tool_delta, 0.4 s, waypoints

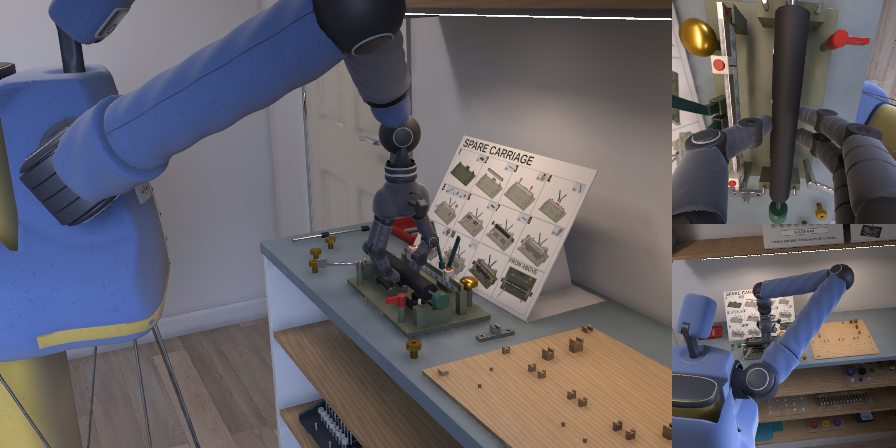R 105 520 1348, 0 100 1, -94 0 -35, 25, tips 0 -24 176, 15 24 177, -15 24 178. Base. Camera 597, -1 30 95, 100 5 0

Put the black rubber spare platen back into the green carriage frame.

R500499508500500499485t500523490i500481493m500481493 B500500500
